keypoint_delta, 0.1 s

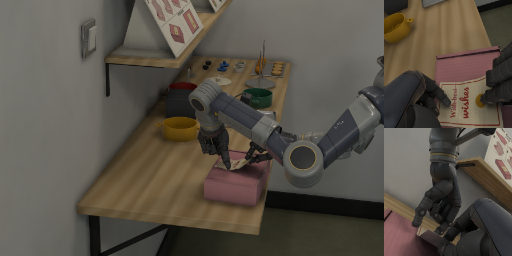R 177 706 1601, -66 72 21, -66 -70 27, 0, tips 16 42 124, 16 52 126, 6 43 66, -9 40 59, -21 40 53. L 110 719 1600, 29 94 -16, 10 -20 -98, 24, tips 15 -20 124, 15 -74 125, 7 -43 74, -10 -40 66, -22 -39 60. Base. Camera 799, 1 36 93, 100 -2 0

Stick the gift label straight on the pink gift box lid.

R502499508501504493495498495t500513495i502487495m500500498r500501498l500500499 L500506502500498490499502503t500501500i497486500m500500500r500500500l500500500 B500500500
